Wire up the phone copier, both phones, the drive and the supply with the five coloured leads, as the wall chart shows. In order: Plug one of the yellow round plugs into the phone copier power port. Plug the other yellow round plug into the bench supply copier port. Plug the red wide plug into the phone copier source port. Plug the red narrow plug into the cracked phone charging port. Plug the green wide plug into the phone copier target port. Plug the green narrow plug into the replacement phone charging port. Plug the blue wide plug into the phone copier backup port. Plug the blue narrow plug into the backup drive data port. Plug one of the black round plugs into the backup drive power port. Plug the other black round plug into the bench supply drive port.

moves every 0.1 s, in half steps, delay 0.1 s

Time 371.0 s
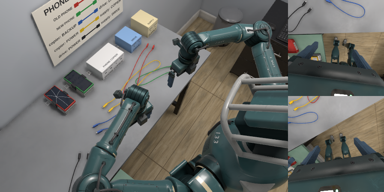C559 R551708398500600500578500563110e621663423 L505715347500600500578500563110e477661276

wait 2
R499500494496502502500
R497502486491508503500
R497504476483514503500e508502503
R494504465475518505500e511500502
R491502456467524507500e514504504
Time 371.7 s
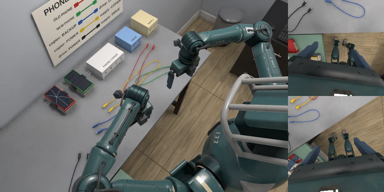C559 R551709394498600491582507557110e622664424 L505715347500600500578500563110e477661276

R490496447461530508500e518504505
R486490442453538505500e520508506
R482480437446544502500e522510507
R478468435438552499500e528512509
R473456439431558495500e531510508
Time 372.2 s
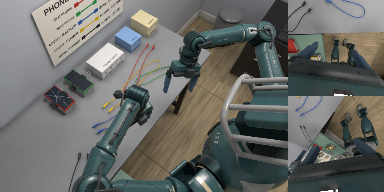C559 R547706380484588455594527520110e627665425 L505715347500600500578500563110e477661276

R468442447425564491500e533512508
R462428460417568483500e533514508
R456418480409572478500e536516507
R450414503404574472500e536520507
R446412531397576467500e540516505
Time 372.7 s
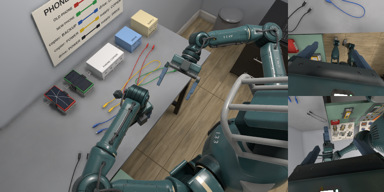C559 R537688370453545424585500448110e635668427 L505715347500600500578500563110e477661276

R444418562390576460500e538516504
R448434593385576457500e541518503
R456456617381574454500e542518502
R467484636377572454500e540520501
R479514650374572454500
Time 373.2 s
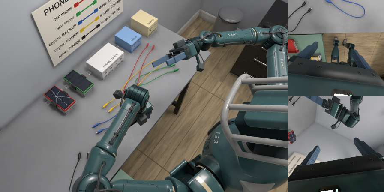C559 R524672392413501450526416453110e645672428 L505715347500600500578500563110e477661276

R498546655372572453500
R517574648374570454500
R537600633377570457500
R555620612384570458500
R572632587388568459500
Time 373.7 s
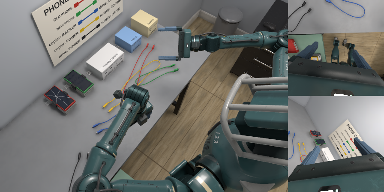C559 R528690429402518509491420559110e656676427 L505715347500600500578500563110e477661276

R584636561394566461500
R593634533401564461500
R598624508410562459500
R599612489418558460500
R597596473427552461500
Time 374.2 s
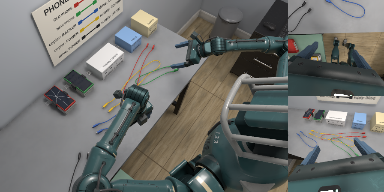C559 R552723439429566523527496596110e665681425 L505715347500600500578500563110e477661276

R589580463435546464500
R581562458446540466500e519502493
R571550458453534469500e516498494
R560536461462526474500
R548526467471520478500
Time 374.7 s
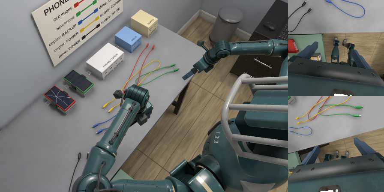C559 R574741429458591503564527571110e671683422 L505715347500600500578500563110e477661277

R537516474479516484500
R521510483486510488500
R510504492
hold
R500500500500500500500
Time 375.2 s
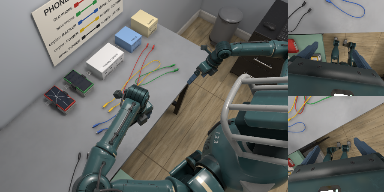C559 R581744424468595493574529560110e673684422 L505715347500600500578500563110e477661276

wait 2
B503498502
B511494507
B522487515
B534480523
B544475530
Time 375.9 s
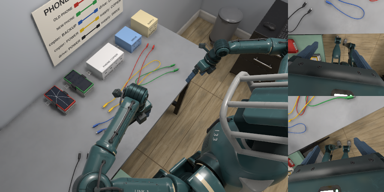C559 R578744428468594493573529562110e670684428 L504715349500600501577500564110e477661279

B551471534
B555469537
B556468538
B554470537
B550472534
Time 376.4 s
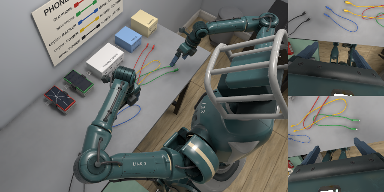C559 R557744454469594489565529570110e648684465 L493715367500600500568500573110e476661293

B543476529
B533481523
B522487516
B510494508
hold
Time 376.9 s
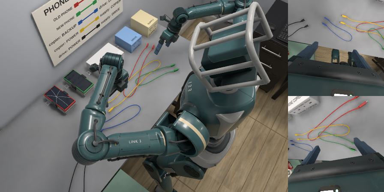C559 R538745473471595486557529576110e628684492 L483715380500600500561500580110e473661304

hold
hold
hold
hold
hold
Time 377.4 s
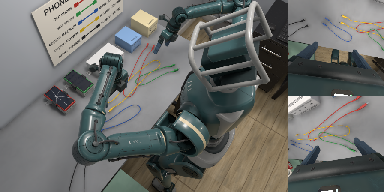C559 R538744472471594486557529577110e628684493 L483715380500600500560500580110e473661304

L499508502500494500460
L496518507501486503460
L491532513501476503460
L488542518499468504460
L485548519499464504460
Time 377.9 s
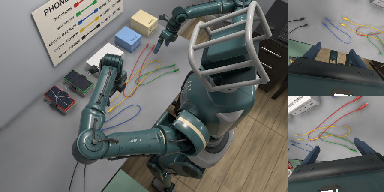C559 R538744472470594486557529577110e628684493 L482719381498600500552500585087e473662306

L485550519501462506460
L485550519501460506460
L487550520501460506462
L487550520501460506500e493502532
L485550519501462506500
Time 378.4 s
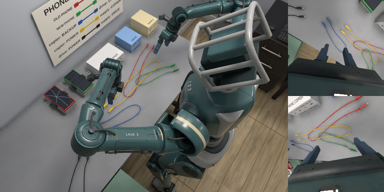C559 R538744472471594486557529577110e628684493 L478732386494600499520502598042e470664313

L485550519501462506500
L485550519501460506500
L484548521501460506500
L486550522501462506500
L486550522501462506500
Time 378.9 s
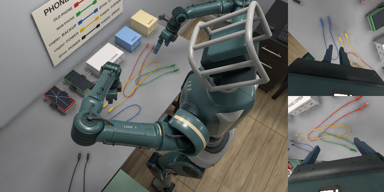C559 R538744472471595486557529577110e628684493 L474745392490599497484502599022e468667322

L483548522500460507500
L484546521498460506500e498516547
L483546522499462504500e499516548
L484546523498462503500
L483546522497462505500
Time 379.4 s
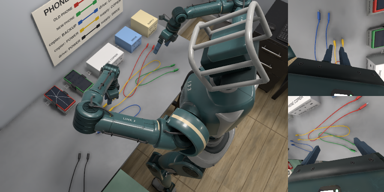C559 R538744472471595486557529577110e628684493 L470758397487599492450500587022e467672334

L483544522497462505500
L486542522498464503500
L489532517498472503500
L492520512499482502500
L496508507501492503500
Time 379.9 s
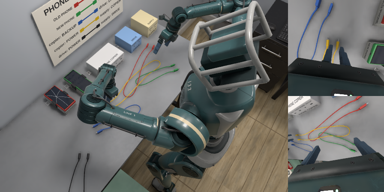C559 R538744472471595486557529577110e628683493 L466769403488598485425501566022e467679345

L499504502
L500500500500500500500
hold
hold
hold
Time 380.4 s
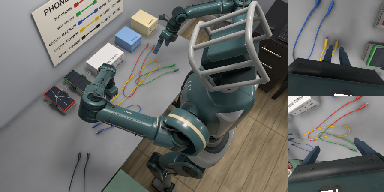C559 R538744472471594486557529577110e628683493 L466770404488598484423500563022e468680346

L497510501
L497522501
L499536502
L500542500e501520513
L500538500e502514511
L500528500
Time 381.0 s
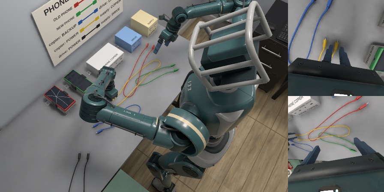C559 R538744472470594486557529577110e628683493 L466777404488598484423501563022e468684348

L500514500
L500504500
hold
L500500500500500500478
hold
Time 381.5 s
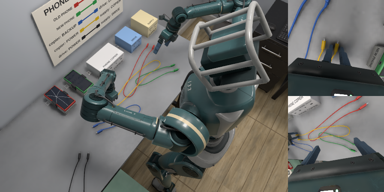C559 R538744472470594486557529577110e628684493 L466780404488598484423500564022e468685349

hold
hold
hold
hold
L502486501
L502470504502504501500
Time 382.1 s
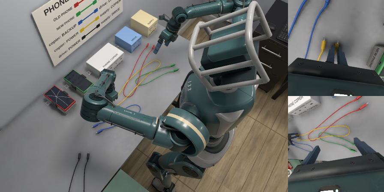C559 R538744472471594486557529577110e628684493 L466780404488598484423500564010e468685349

L502460508502516501500
L504458512500528500500
L505456518498534499500
L506456521498536499500
L507462522500536500500
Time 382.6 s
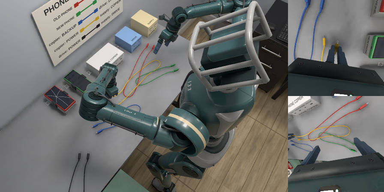C559 R538744472471594486557529577110e628684493 L466769407485598487437500578010e468680348

L509468526500536500500
L511472531500536500500e507484514
L512474537501538498500e509482518
L515480542501538498500
L518484545500536500500
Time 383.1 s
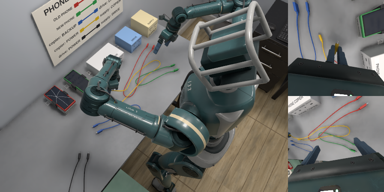C559 R538745472471595486557529577110e628684493 L469762415482598493467500594010e470675350

L517488547500536500500
L517492547502538501500
L515498546503538499500
L513500545500536500500
L512502547500536500500
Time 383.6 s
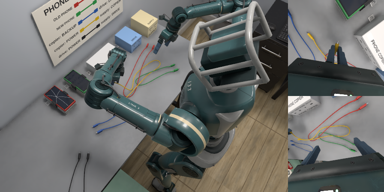C559 R538744472471594486557529577110e628684493 L474759427480598500500500600010e472676357

L511504548500536500500
L509508547500536500500e515510532
L510510550500538500500
L508512553503538499500
L508514553503536499500
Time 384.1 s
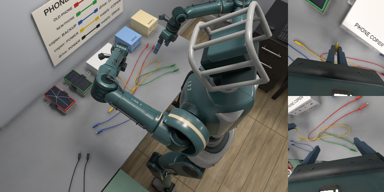C559 R538744472470594486557529577110e628684493 L477761440481598506533500594010e476679366

L506516552500534500500
L506516549500534500500
L504512537500526500500
L503508524502516501500
L499504512502508501500
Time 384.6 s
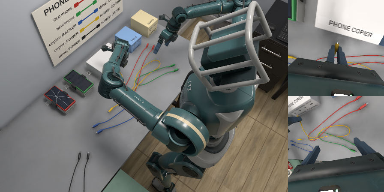C559 R538744473471595486557529577110e628684493 L478765452484598511558500582010e481686374

hold
L500500500
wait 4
L508502510
L516506523498500499500
L523514537
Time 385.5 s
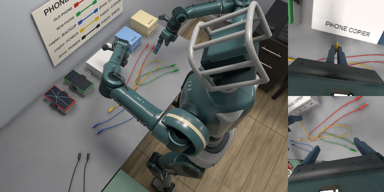C559 R538744472471595486557529577110e628684493 L479765453484598512560500580010e482687375

L524518543e538518544
L516522537
L504520527
L496514514
L496506507
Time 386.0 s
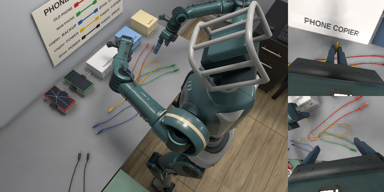C559 R538744473471594486557529577110e628684493 L483770462485598511560500580010e490693384

L494500506
L492500504
L492500504
L491500506
L487502508
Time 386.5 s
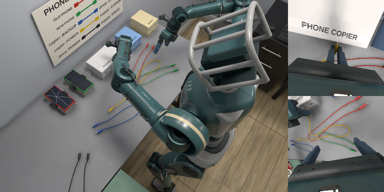C559 R538744472470594486557529577110e628684493 L482770463485598511560500580010e492694385

L486502510
L483502511
L482502512
L481502511
L483502511
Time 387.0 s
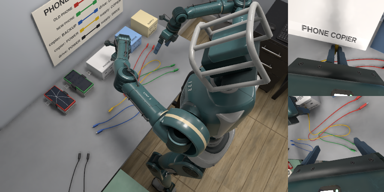C559 R538744472470594486557529577110e628684493 L480770465485598510560501580010e494696387

hold
hold
hold
L489502505
L493502503
L497500501
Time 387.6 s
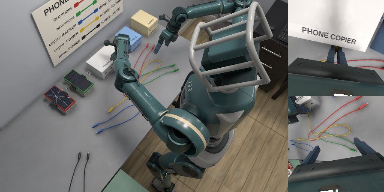C559 R538744472470594486557529577110e628684493 L480770465485598510560501580010e494696387

L501500498
hold
hold
hold
hold
L500500500498500499512
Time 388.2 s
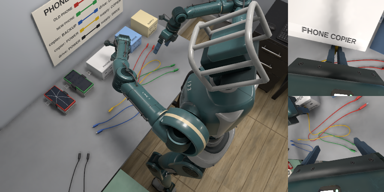C559 R538744473471594486557529577110e628684493 L480770465484598512560500580010e493696386

hold
hold
hold
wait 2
R491502489502494501460 L502486497
R479504474503486499460 L507468490503500499506
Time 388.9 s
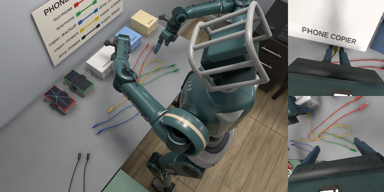C559 R538744472470594486557529577110e628684493 L480770465485598511560500580022e493696386

R463506454504476501460 L506452470507500497500
R449508439507468500460 L502446443511498495500e432436428
R441510430509464501460 L494454419516498491500
R438510427509462501460 L490470404519498489500
R439510426508462503460e398492490 L487482397522498488500
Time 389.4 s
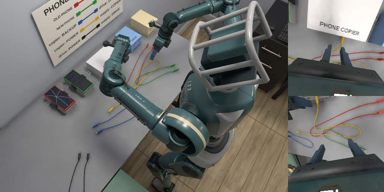C559 R527746460474595484538525589071e611682495 L481759454488598518559493580028e480684372

R438510427508462503460e400490484 L488484398522498488500
R441510427508462503500e399496476 L488484398521498487500
R441512427509462501500e402498471 L488482398521498487500
R438510427509460501500e404502464 L487482397522498488500
R438510427508460503500e406502457 L486482399522500488500
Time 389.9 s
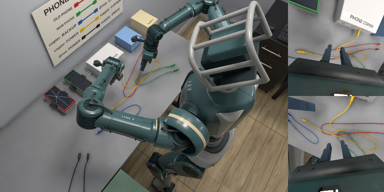C559 R511749441479596483505519598026e585680490 L477754428498593537556471578028e466680336

R440510428508462503500 L486482399522500488500
R441512430509462501500 L487482400522498488500
R440510428509462501500 L487482400521498487500e542520362
R440512428508462503500 L486480399519498489500e556520366
R441516430508462503500 L486480399521498490500
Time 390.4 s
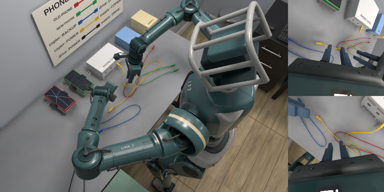C559 R495752422484597483469511595022e561682477 L473749401506583555551450570028e470685297

R443522433508462503500 L487480400522500488500
R447534438508462503500 L488482403521500487500
R451542443507462504500 L488482410519500489500
R455552448506462506500e460534435 L491486431514500493500
R460556456504464508500 L494490455511500495500
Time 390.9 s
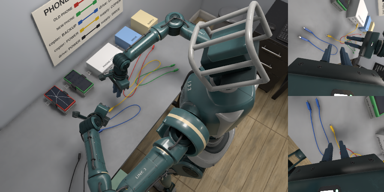C559 R480759405488598485438505578022e545689459 L469744375513570570544433560028e490691268

R470548470504474505500 L497496479
R482534481502482504500 L497500493
R491518492
R497506498501498503500
hold
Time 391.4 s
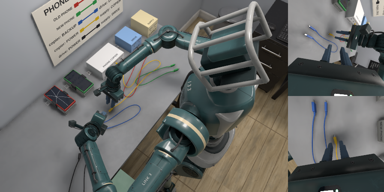C559 R473770397488598484422500563022e539697448 L468743369514567573542429556028e496693263

L500500500
hold
hold
R501510498
R502524497
R502538497
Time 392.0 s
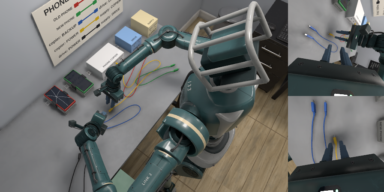C559 R473770398487598485423500563022e540697448 L468743369514567573542429557028e496692263

R501544498
R502540497
R501528498
R500514500
R500506500
